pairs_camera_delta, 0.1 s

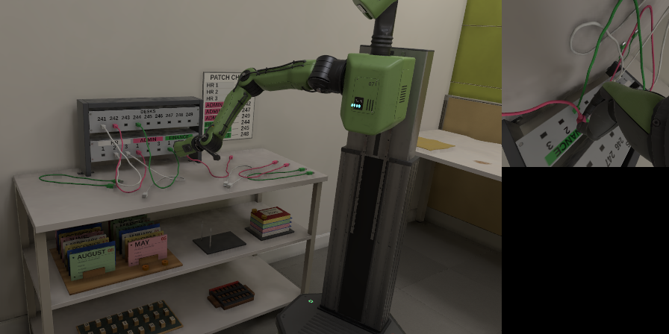R -298 -93 1850, -29 -28 92, -89 44 -15, 2, tips 18 34 123, 16 58 125, 7 45 63, -10 43 55. Base. Camera 1352, 7 -95 -30

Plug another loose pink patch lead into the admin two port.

position x=-25 y=+5 z=-6 rotation rx=-11.6 ry=-3.7 rz=+5.7 grip=-2 thumb thumb_x=+3 thumb_y=+32 thumb_z=-15 index index_x=+7 index_y=-32 index_z=-17 middle middle_x=+0 middle_y=+0 middle_z=+0 ring ring_x=+0 ring_y=+0 ring_z=+0 | base forward=+0 left=+0 turn_left=+0.0
